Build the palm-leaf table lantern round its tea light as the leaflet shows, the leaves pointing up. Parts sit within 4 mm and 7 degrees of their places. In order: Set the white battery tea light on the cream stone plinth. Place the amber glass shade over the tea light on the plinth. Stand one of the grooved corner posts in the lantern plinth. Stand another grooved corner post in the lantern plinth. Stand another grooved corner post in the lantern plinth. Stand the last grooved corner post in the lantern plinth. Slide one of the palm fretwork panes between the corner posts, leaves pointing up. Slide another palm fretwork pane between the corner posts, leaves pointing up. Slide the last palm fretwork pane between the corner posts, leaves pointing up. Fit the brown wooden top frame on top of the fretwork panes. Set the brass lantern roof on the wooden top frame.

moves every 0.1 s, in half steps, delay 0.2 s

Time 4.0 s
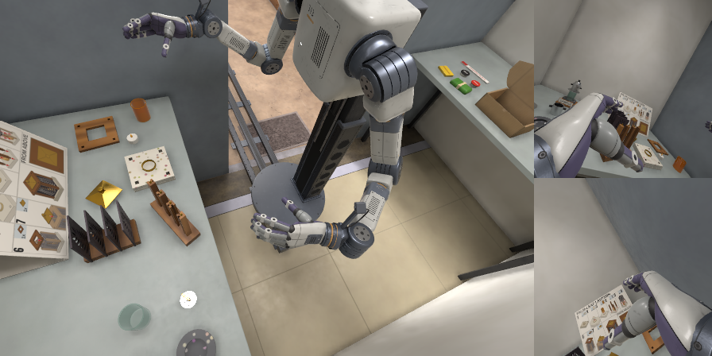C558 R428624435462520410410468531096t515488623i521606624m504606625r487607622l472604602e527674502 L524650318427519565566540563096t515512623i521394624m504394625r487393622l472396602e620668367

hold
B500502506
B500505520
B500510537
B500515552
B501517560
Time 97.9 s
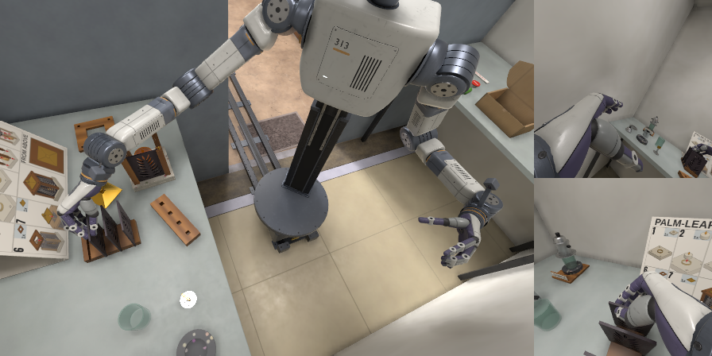C558 R407678307522579443410494457000t515538624i521552626m504553625r487552623l472552610e462648416 L628650304402519494502539592096t515512623i521394624m504394625r487393622l472396602e661668407

R500472500
R500468500
R500450500t501513495r500499500
R500430503
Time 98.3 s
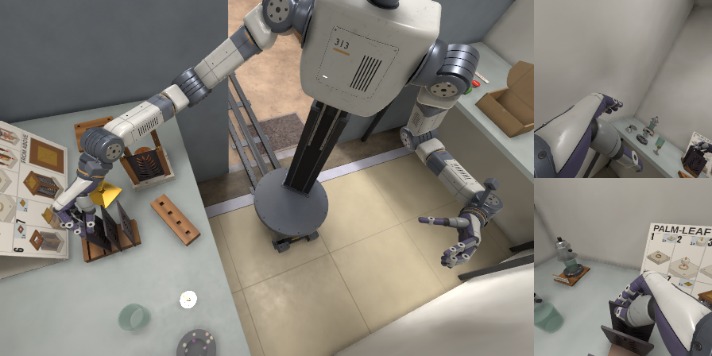C558 R407672308522579442410494458000t515538624i521553626m504553624r488550622l472550609e461647417 L628650304402519494502539592096t515512623i521394624m504394625r487393622l472396602e661668407

R501410510500498500500e473472510
R503402517t500512496r500498499
R501398527
R501400535
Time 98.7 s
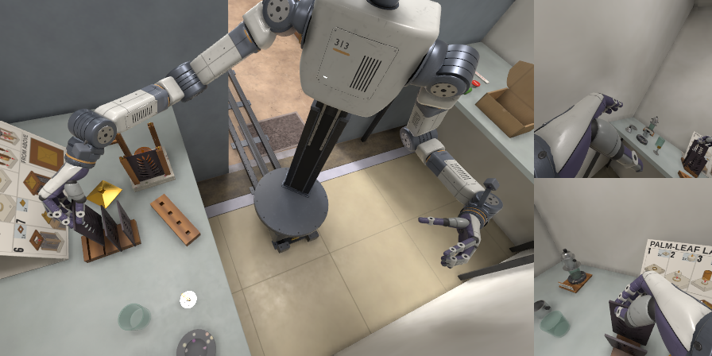C558 R407656309522579442410494457000t516538624i521553626m504553624r487551622l472550609e458643418 L628650304402519494502539592096t515512623i521394624m504394625r487393622l472396602e661668407

R504406550500498500500
R505418565499498501500
R506438581499498501500
R506456592499498501500
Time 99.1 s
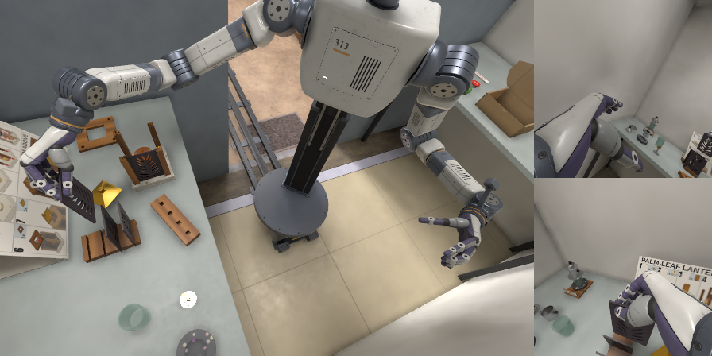C558 R408635318522579442410494457000t516538624i521553626m504553624r487550622l472550609e452637423 L628650304402519494502539592096t515512623i521394624m504394625r487393622l472396602e662668407

R505472602499496501500
R505482605
R507486605500496500500
R507490605499496501500
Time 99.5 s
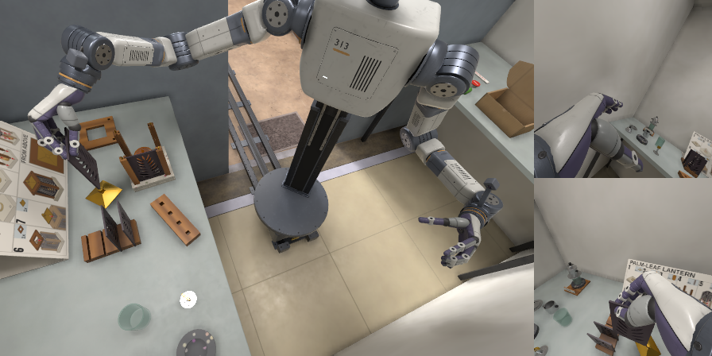C558 R410627338522578442411492456000t516538624i521553626m504553624r487550622l472550609e450634441 L628650304402519494502540592096t515512623i521394624m504394625r487393622l472396602e662668407

R506498603
R505510593500498500500
R502522574500498500500
R501532552
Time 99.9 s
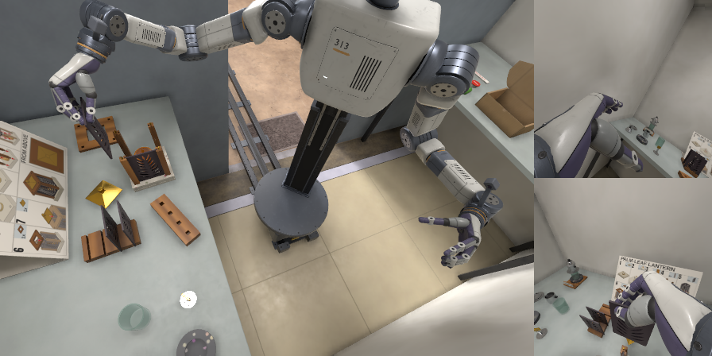C558 R412625360522578441412490454000t516538624i521553626m504553624r487550622l472550609e456637457 L628650304402519494502540592096t515512623i521394624m504394625r487393622l472396602e662668407

R500534528
R500528508t499512496
R500520500
R500512500
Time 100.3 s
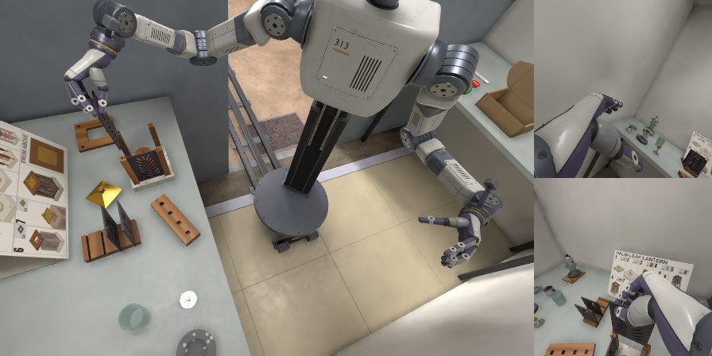C558 R412631369522578441412490453000t516538624i521553626m504553624r487550622l472550609e463644463 L628650304402519494502540592096t515512623i521394624m504394625r487393622l472396602e662668407

R499506501
hold
hold
hold
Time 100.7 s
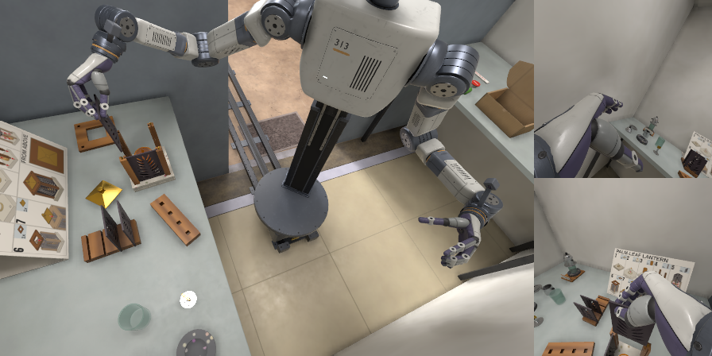C558 R412633370522578442412490453000t515538624i521553626m504553624r487550622l472550609e465646463 L628650304402519494502539592096t515512623i521394624m504394625r487393622l472396602e662668407

R500504500499500504500
R501508501497500506500
R501508501497500506500
R500506500
R500512500
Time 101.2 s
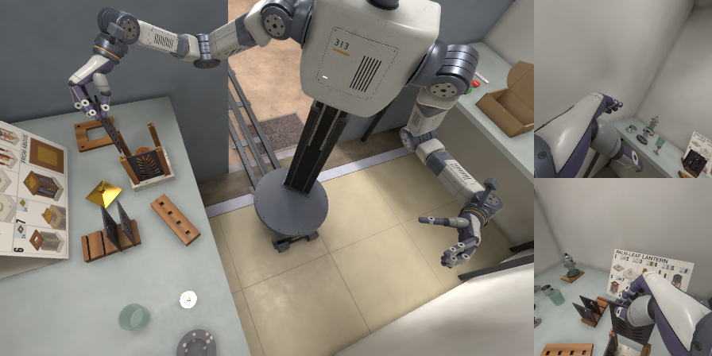C558 R412634370521578441412488453000t515538624i521553626m504553624r487550622l472550609e466647463 L628650304402519494502539592096t515512623i521394624m504394625r487393622l472396602e662668407

R500520500
R500524500
R500526500t499511496m501498499r501497499
R500532500
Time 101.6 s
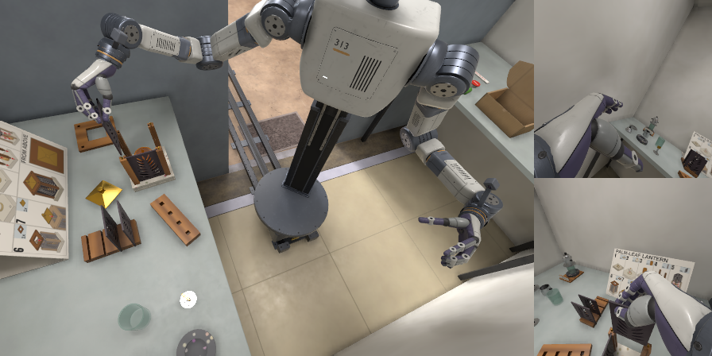C558 R412637370520578440412486454000t515538624i521553626m504553624r487550622l472550609e468649464 L628650304402519494502539592096t515512623i521394624m504394625r487393622l472396602e662668407

R500542500
R500562500
R500582500
R500592500
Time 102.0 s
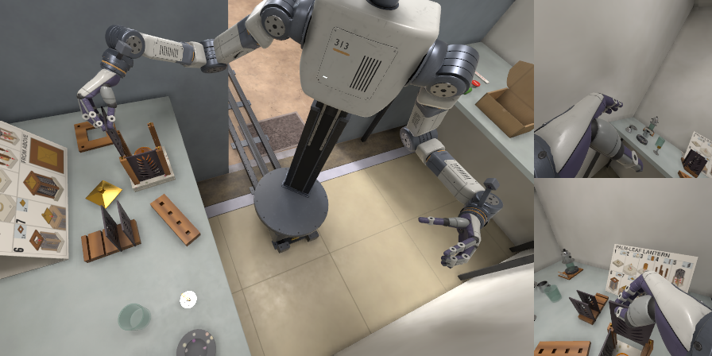C558 R412645370520578440413486453000t515538624i521553626m505552624r488550622l472550609e471652464 L628650304402519494502539592096t515512623i521394624m504394625r487393622l472396602e662668407

R500588500
R501576501
R501558501
R500538500
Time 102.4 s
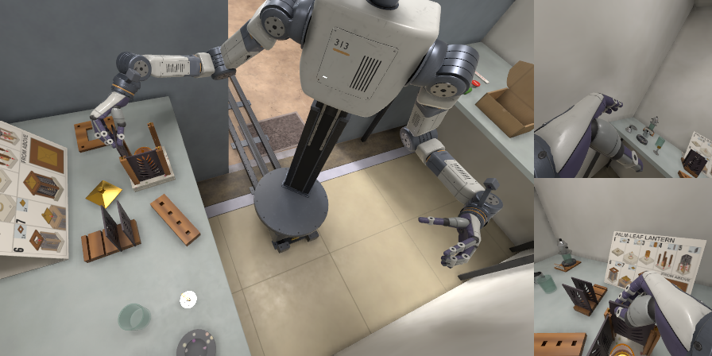C558 R412664370520578440413487453000t515538624i521553626m505552624r488550622l472550609e479658464 L628650304402519494502539592096t515512623i521394624m504394625r487393622l472396602e662668407

R500526500
R500518500
R500512500
R500506500
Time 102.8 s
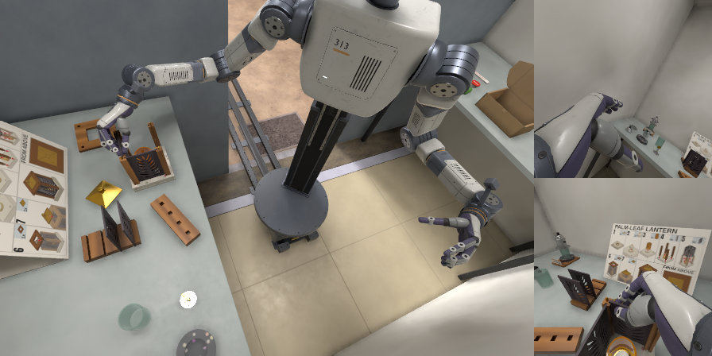C558 R412672370520578440413486453000t515538624i521553626m505552624r488550622l472550609e483660464 L628650304402519494502539592096t515512623i521394624m504394625r487393622l472396602e662668407

R500504500
hold
hold
Rt499505499i500497499m500499500r500499499
R500500500t500499500i500499500m500499500r500499500
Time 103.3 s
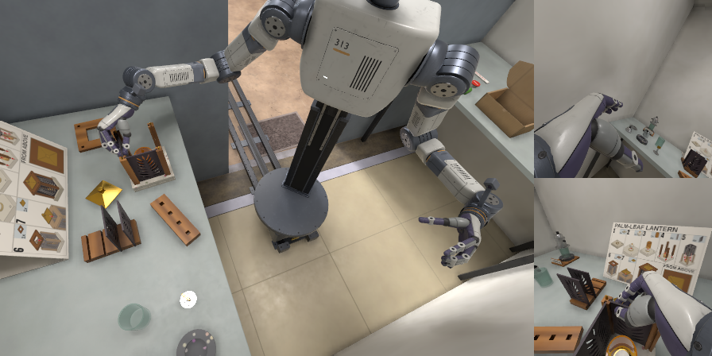C558 R412673370520578440413486454000t515538624i521553626m505552624r488550622l472550609e483660464 L628650304402519494502540592096t515512623i521394624m504394625r487393622l472396602e662668407

Rt500498500i500502500m500502500r500502500l500502500
Rt500496500i500505500m500505500r500504500l500505500
Rt500494499i500512500m500508500r500510500l499510500
Ri500509500m500507501r500508499l500511500
Rt500498500i500504499r500508500
R500498500l500506500
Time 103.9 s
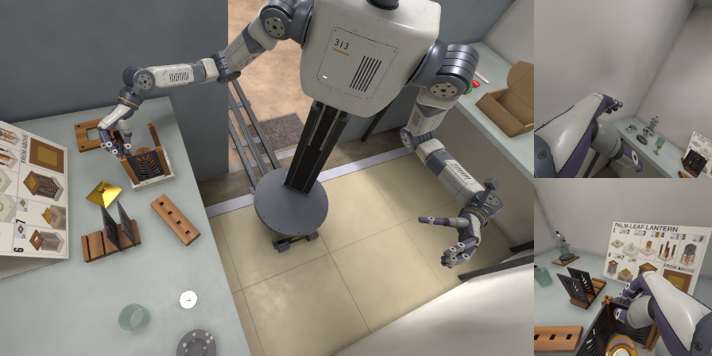C558 R412673370520578440413486453009t515534624i521558626m505557624r488554622l472554609e483660464 L628650304402519494502539592096t515512623i521394624m504394625r487393622l472396602e662668407

R500484500m499501500
R499470499i500499500
R500464492
R500466483
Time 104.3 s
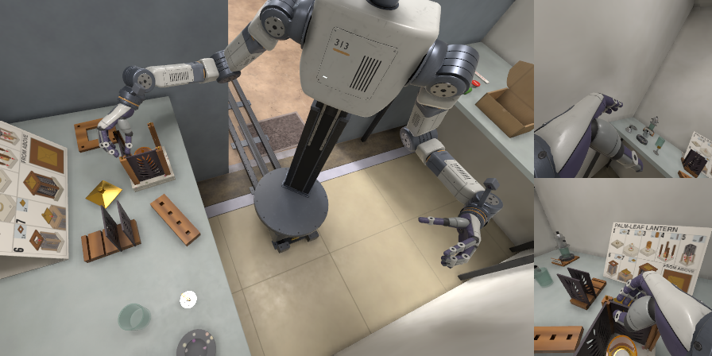C558 R412672370520578440412487454016t515531624i521562625m504561625r488562622l472564609e483660464 L628650304402519494502539592096t515512623i521394624m504394625r487393622l472396602e662668407

R502472459497500497500
R502480436494500494500t500499500i500501500m500501500r500501500l501501500
R502492417493502493500
R504500407494504491500r500501500l500501500
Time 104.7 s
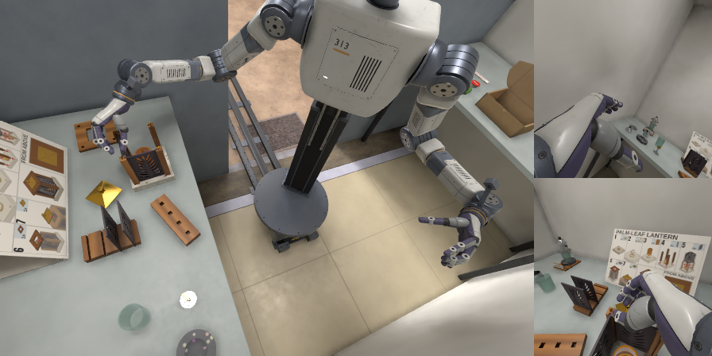C558 R412665365520577440412487454015t515531624i521562625m504561625r488562622l472564609e479659461 L628650304402519494502540592096t515512623i521394624m504394625r487393622l472396602e662668407

R505504402494504491500
R504506401493502493500
R504508401493502493500
R504508410494504491500
